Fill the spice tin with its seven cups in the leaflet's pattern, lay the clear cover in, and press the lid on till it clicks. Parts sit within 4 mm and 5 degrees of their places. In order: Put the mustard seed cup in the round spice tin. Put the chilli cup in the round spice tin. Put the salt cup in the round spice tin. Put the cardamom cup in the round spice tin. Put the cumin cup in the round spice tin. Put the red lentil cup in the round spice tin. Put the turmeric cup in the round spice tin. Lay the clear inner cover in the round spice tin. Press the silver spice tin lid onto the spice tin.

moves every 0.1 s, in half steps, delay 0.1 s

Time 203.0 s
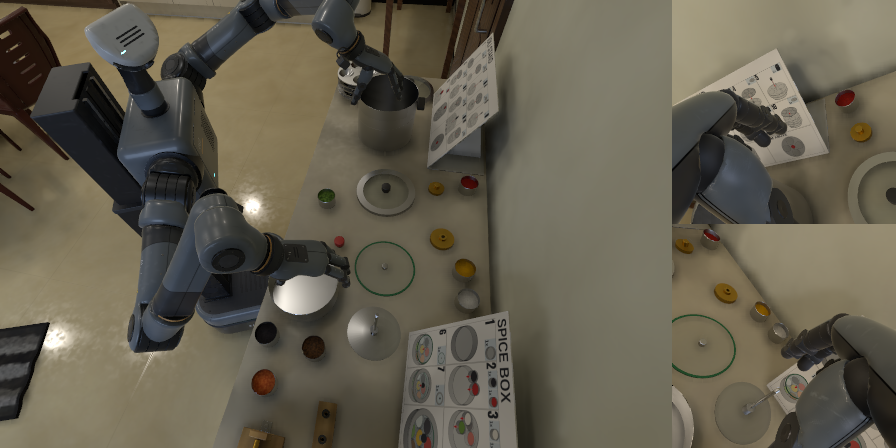C557 R480646316500600500598500521096t517487622i529606624m506607625r482607621e400666298 L519639438500600501402500479096t517513622i529394623m506393625r482393621e440610501

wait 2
Lr501511502
Lr504542495
Lr505563468
Lr503550450
Lr501522458
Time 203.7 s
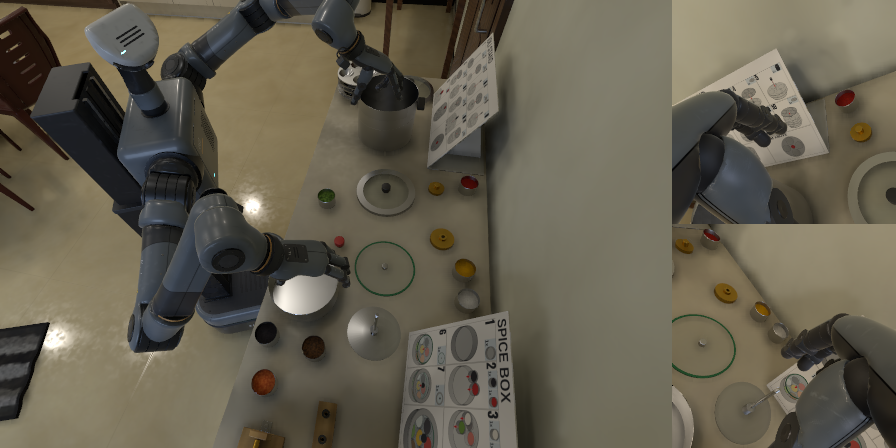C557 R480646316500600500598500521096t517487622i529606624m506607625r482607621e400666298 L519639438500600501402500479096t517513622i529394623m506393625r487451602e440610501

hold
Lr500501493
Lr500499495
R500500500500504500500 Lt500494502i499506501m500506500
R500500502500510500500e490492498 Lt500489502i499511501m500512500
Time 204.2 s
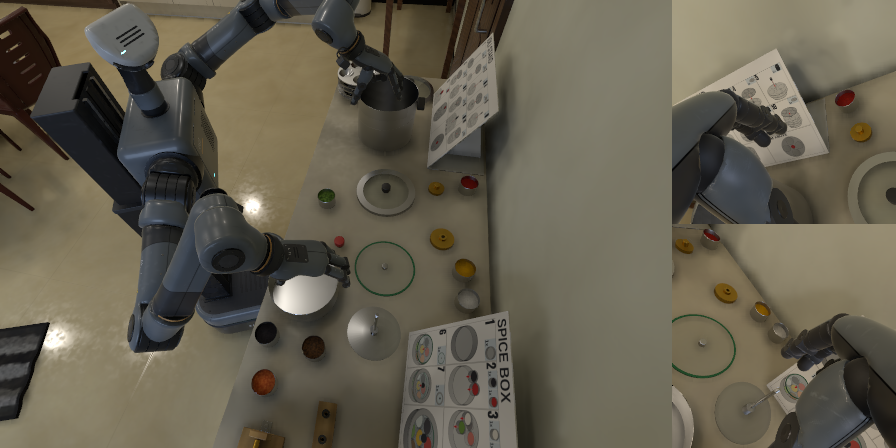C557 R480646316500600500598500521096t517487622i529606624m506607625r482607621e400666298 L519639438500600501402500479096t517513622i529394624m506393625r487460568e440610501

R501500504500518500500e479482495 Lt500488501i499511500m500512500
R499500504500524500500 Lt500488500i499512500m500512500
R499500504500530500500 Lt500490500i499512500m500512500
R501500504500532500500e491488497 Lt500489500i499513500m500512500
R501500504500532500500 Lt500487500i499512500m500512500
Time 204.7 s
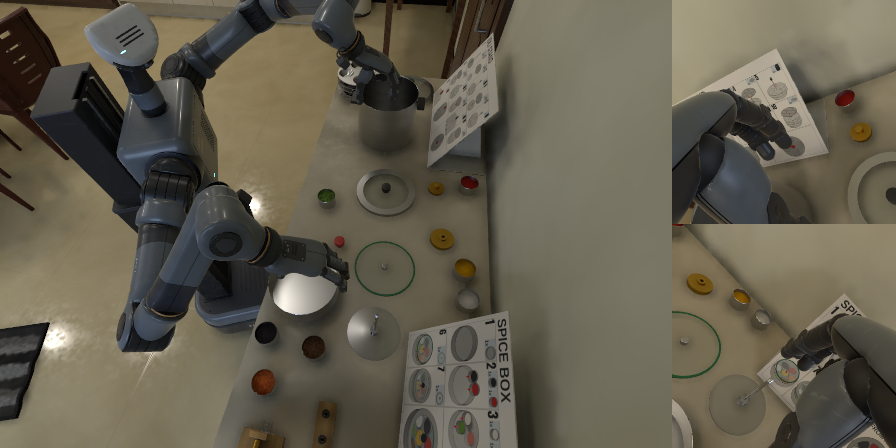C557 R480646317500600500600500499096t517487622i529606623m506607625r482607621e397663297 L519639438500600501402500479064t517494624i527415625m506413625r487460567e440610501

R501500504500534500500 Lt500489500i499512500m500512500
R499500504500532500500e493480497 Lt500490500i499512500m500512500
R499500504500530500500e481470495 Lt500491500i499511500m500512500
R500500502500524500500 Lt500490500i500505500m500505500
R500500502500518500500 Lt500491500i500504500m500505500
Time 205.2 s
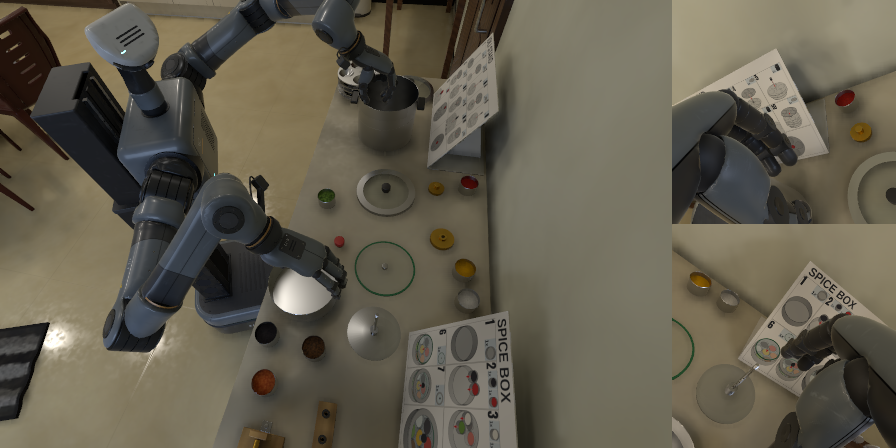C557 R480646317500600500595500470096t517487622i529606623m506607625r482607621e394657296 L519639438500600501402500479029t517478624i525433625m506432625r487460567e440610501

R500500502500512500500 Lt500495499i500504499m500504499r500500499
Lt501484494i499511497m500511496r500500497
Lt500497499i500501500m500502499r500500499
Lt501489497i500504499m500504499r500500499
Lt499507503i500495502m500495503r500500502
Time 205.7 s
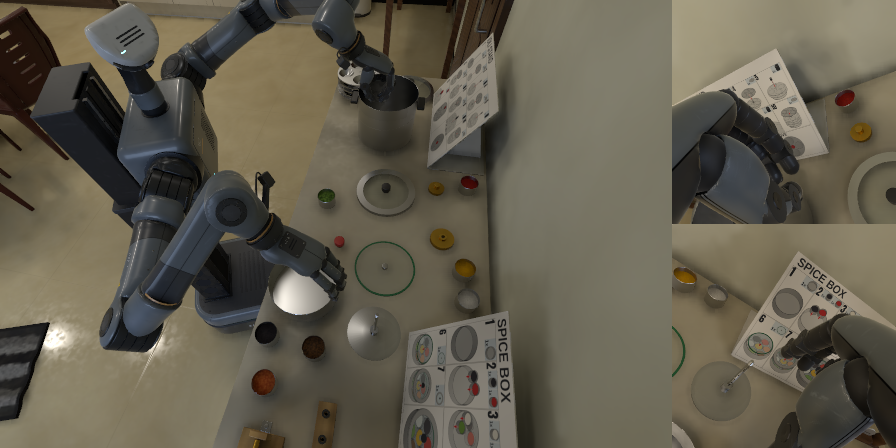C557 R480646318500600500593500463096t517487622i529606623m506607625r482607621e394655296 L519639438500600501402500479008t517465621i525440624m506440623r487460565e440610501

Lm500496502 B495500494
B483500479
Li500498500m500499500 B470501461
R485496494 L487492492 B461502448
R485498492 B460502447
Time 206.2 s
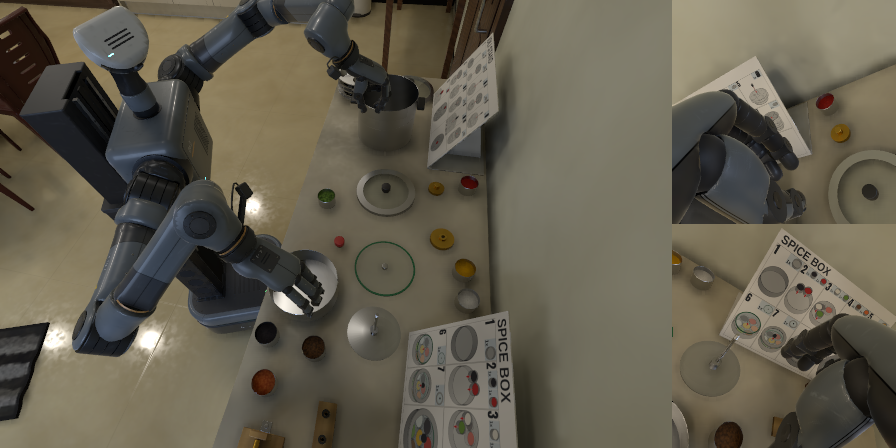C557 R464646308499600500590500456096t517487622i529606623m506607625r482607621e381655293 L513640426499600500401499487018t516470624i525436625m506436625r487460567e438610496

B467501459
R507500505 B482501479
B499500492
R517502507 L516508510 B515500488
B529500472
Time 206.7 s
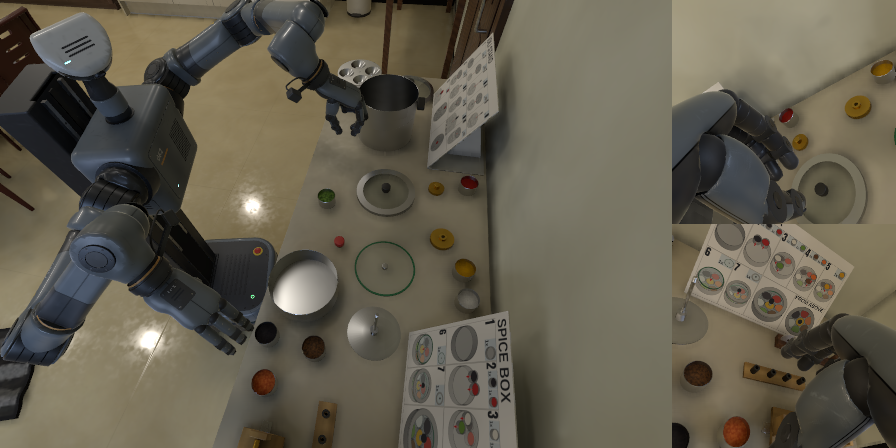C557 R439646296501600500585500447096t517487622i529606623m506607625r482607621e351656291 L500638407500600501400500498018t516471624i525436625m506436625r487460567e434610484

R503502495 L505502493 B540499455
B550497441
R501504494 B557496434
B561496433
L504504499 B561496436
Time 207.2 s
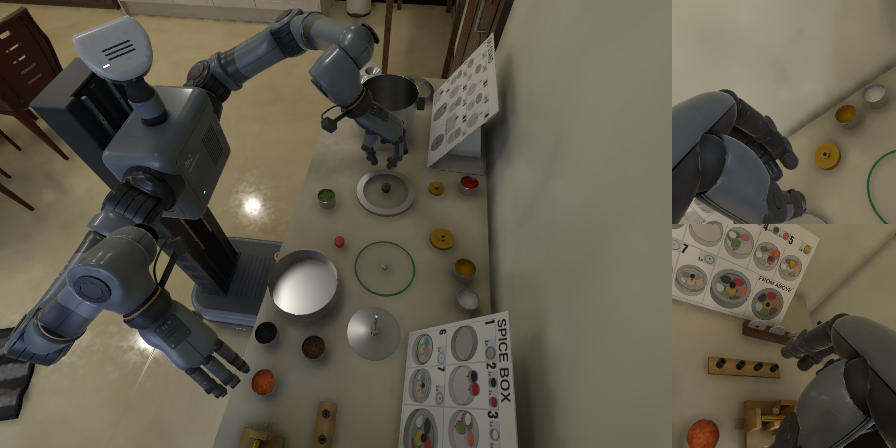C557 R440646279500600500573500431096t517487622i529606623m506607625r482607621e352656291 L521639376500600501401500517018t516471624i525436625m506436625r487460567e467610468

R498498502 L498500500 B558497438
R496498501 B551497445
B541498456
B528499470
R497496505 L495496507 B515499486
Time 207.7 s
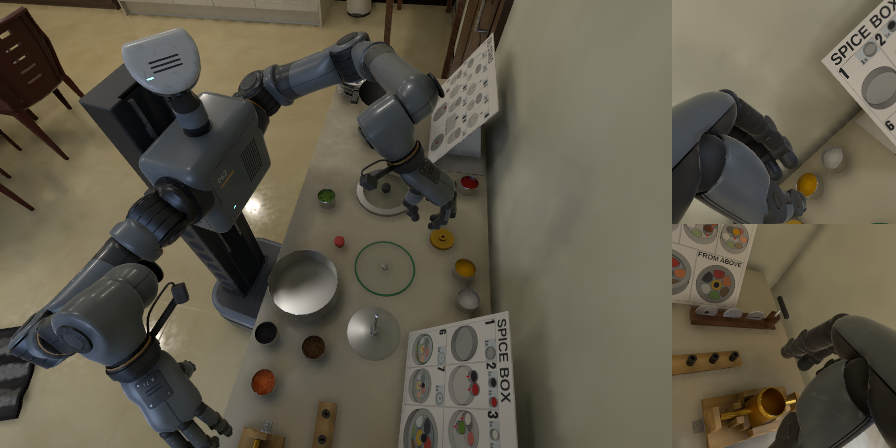C557 R438647261500600500557500418096t517487622i529606623m506607625r482607621e354656291 L537640339500600501407499537018t516471624i525436625m506436625r487460567e504610438

R499496508 L498496510
R497496507
hold
L500500498
hold
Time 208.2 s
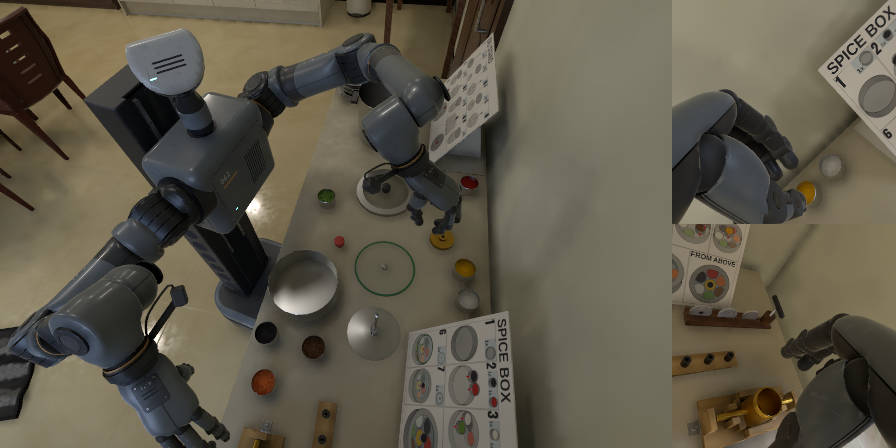C557 R438646261500600500556500417096t517487622i529606623m506607625r482607621e355655291 L538639338500600501407500538018t516471624i525436625m506436625r487460567e508610435

hold
L498498502
hold
hold
L498502498 B500500500
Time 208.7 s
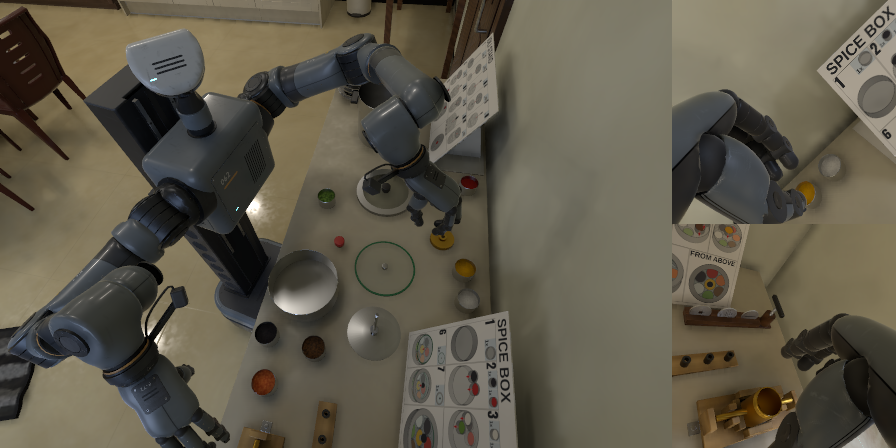C557 R438646261500600500556500417096t517487622i529606623m506607625r482607621e354656291 L538639338500600501408500538018t516471624i525436625m506436625r487460567e508610435

L485510494500504500500
L468522487500510500500
L448534480500518500500
L433544472500522500500
L422550468500524500500
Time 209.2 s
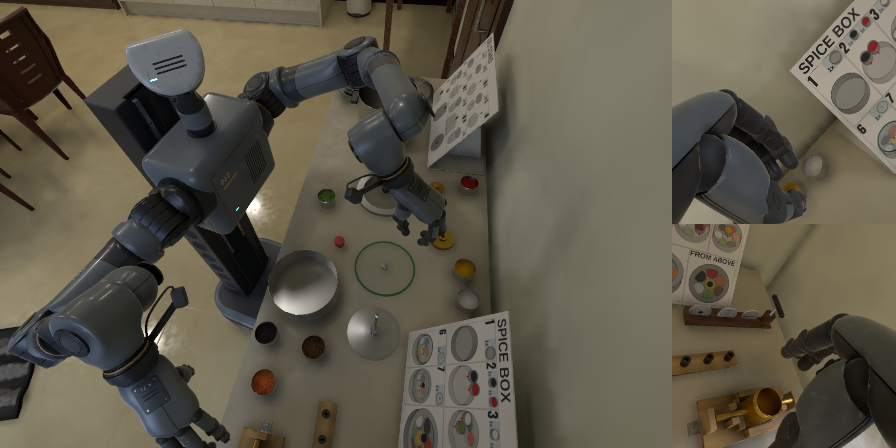C557 R438646261500600500556500417096t517487622i529606623m506607625r482607621e354656291 L530645334500600501412500547018t516471624i525436625m506436625r487460567e509612435

L418554466500524500500
L418554466500526500500
L418554466500526502500
L418556468500526502500
L420554468498526500500
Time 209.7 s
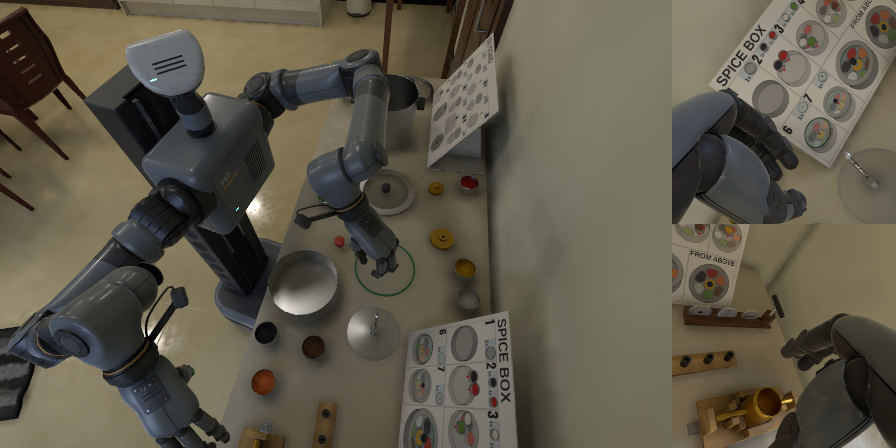C557 R438646261500600500556500417096t517487622i529606623m506607625r482607621e354656291 L507659325500600501425499566018t516471624i525436625m506436625r487460567e510616430

L420554466498526500500
L418556466500526500500
L418556466500526500500
L418554466500526502500
L418552466500526502500
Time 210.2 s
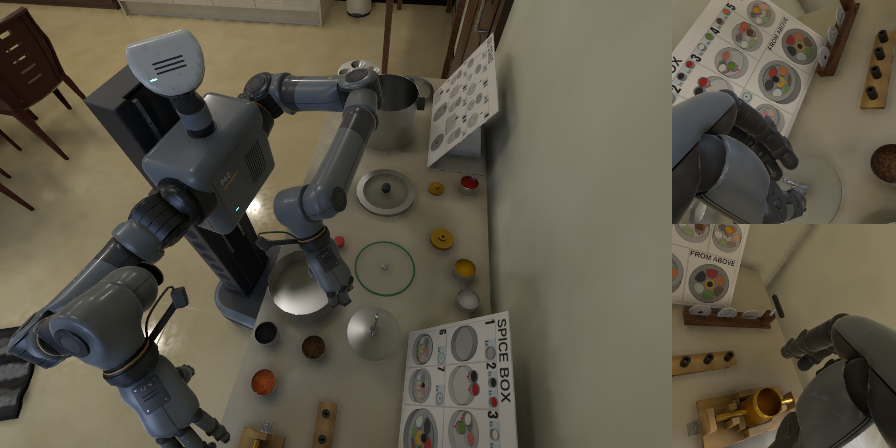C557 R438646260500600500556500417096t517487622i529606623m506607625r482607621e355656291 L485674316501600501444500583018t516471624i525436625m506436625r487460567e508622420

L418554466498526500500
L418554468498524500500
L418554468498524500500
L420554466498526500500
L422554466500526500500
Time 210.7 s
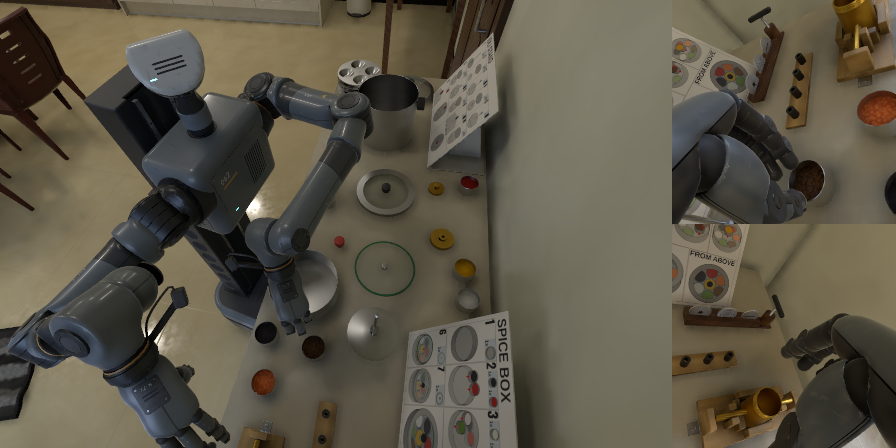C557 R438646261500600500556500417096t517487622i529606623m506607625r482607621e355655291 L463689307500600500465500594018t516471624i525436625m506436625r487460567e502629407

L429552471500522500500
L439550475498520500500
L457544482498514500500
L476536490498508502500
L490522498
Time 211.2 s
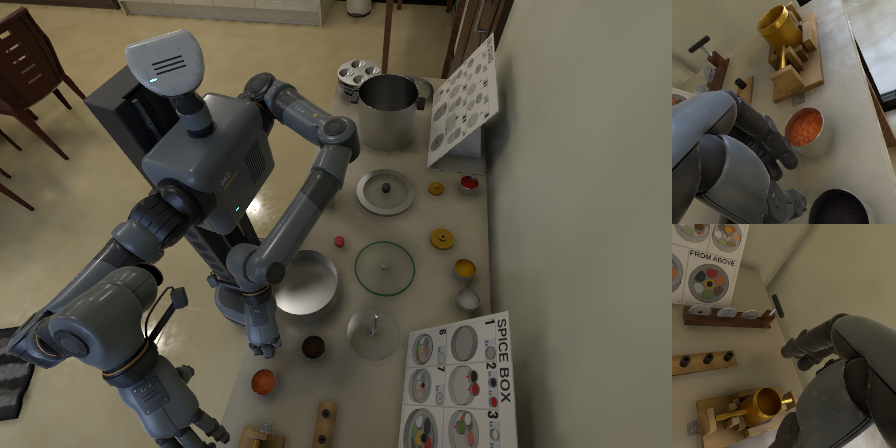C557 R438646260500600500556500417096t517487622i529606623m506607625r482607621e354655291 L447702300500600500482500598018t516471624i525436625m506436625r487460567e494636396

L498506500
hold
hold
L496518503
L492536503
L494542503
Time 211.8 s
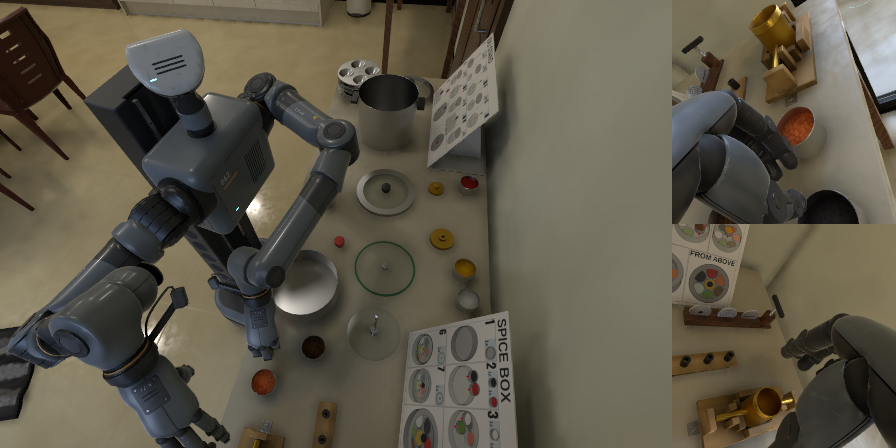C557 R438646261500600500556500417096t517487622i529606623m506607625r482607621e354656291 L446705300500600500483500598018t516471624i525436625m506436625r487460567e494638395

L496538503
L500528502
L500518500
L500510500
hold
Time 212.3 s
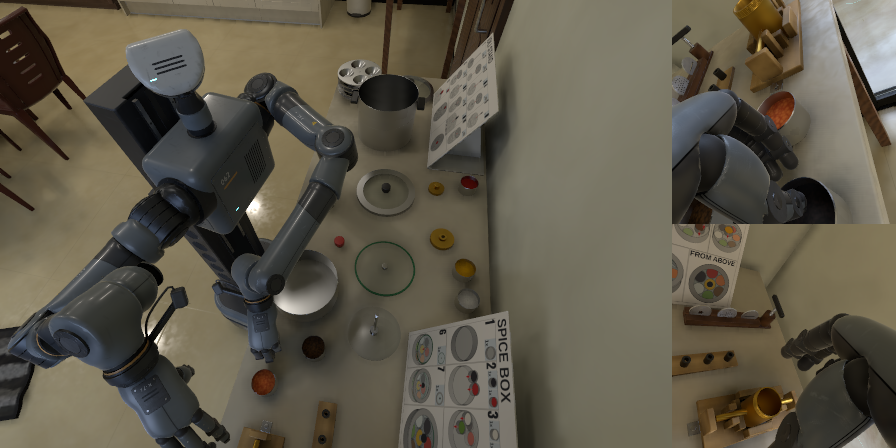C557 R438646261500600500556500417096t517487622i529606623m506607625r482607621e354655291 L445713300499600500483500599019t516471624i525436625m506436625r487460567e493642394

Lt501500500
hold
Lt501497500i500503500m500503500
L502506500t501492498i500504499m500504499r500500499
L500502500t502482495i499508498m500508497r500500497
Lt504471489i499513495m500512494
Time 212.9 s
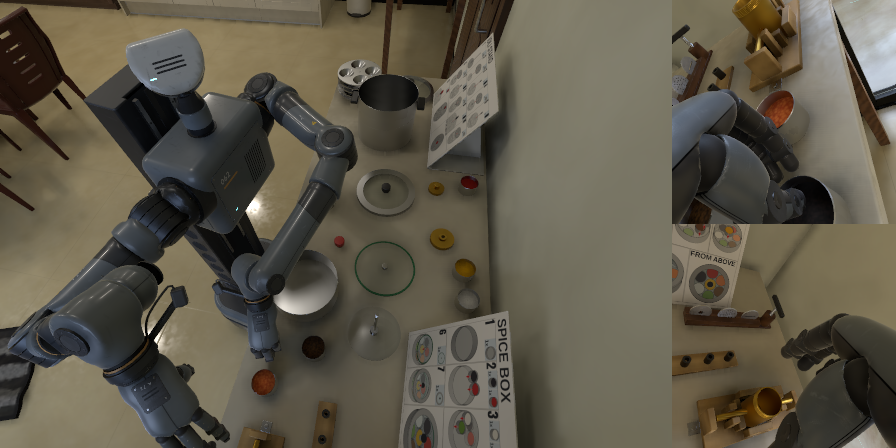C557 R438646261500600500556500417096t517487622i529606623m506607625r482607621e354656291 L445713300499600500483500599011t517467623i525439624m506439624r487460566e493642394

Lt505467483i499517493m500516492r500500497
L500498500i499516493r500500497
Li499517492m500513493r500500497
Lt504474485i499518492m500514493r500500497
Li498519492r500500497
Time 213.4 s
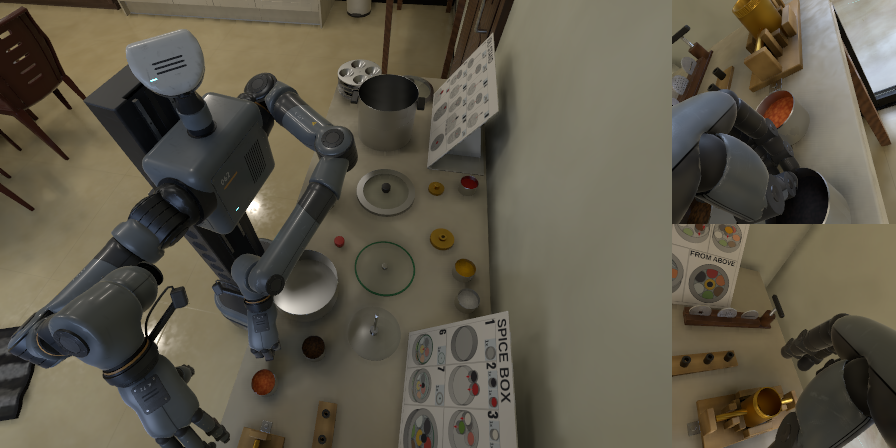C557 R438646261500600500556500417096t517487622i529606623m506607625r482607621e355656291 L445714300500600500483500599000t518454619i524443623m506445622r487460561e493642394

hold
Lr500499498
L500498502
L500494502
L500490500r500499499
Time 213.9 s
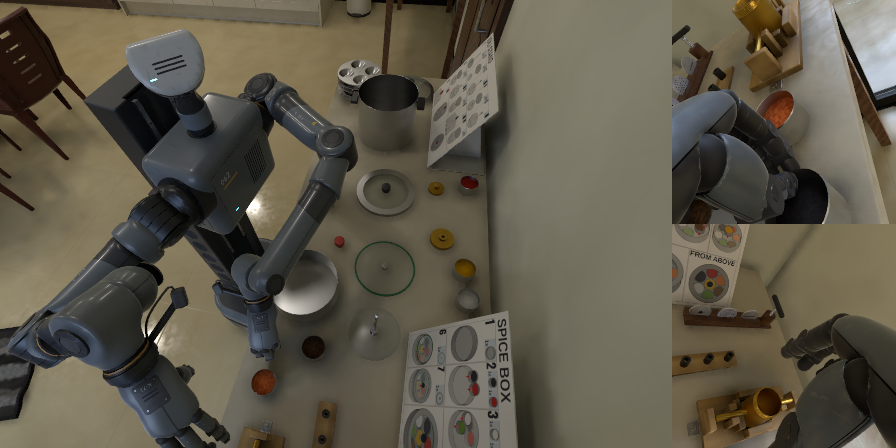C557 R438646260500600500556500417096t517487622i529606623m506607625r482607621e354656291 L445713300500600500483500598000t517455620i524443624m506445622r487459558e493642394

L500484500e502500500
L500474500
L500452502
L500432502
L505426507
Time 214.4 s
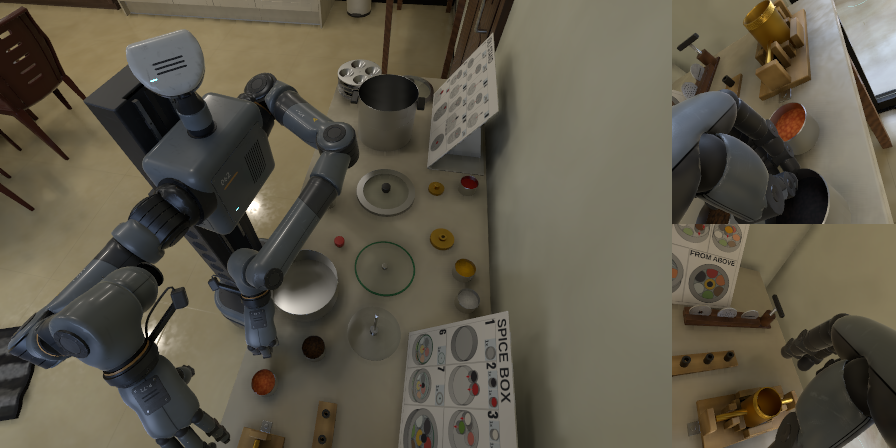C557 R438646260500600500556500417096t517487622i529606623m506607625r482607621e355656291 L445705300500600500483500598000t517455620i524443624m506445622r487458557e494639395

L510434515
L521450531500502500500
L536464547
L549478565500502500500
L559488578500504500500
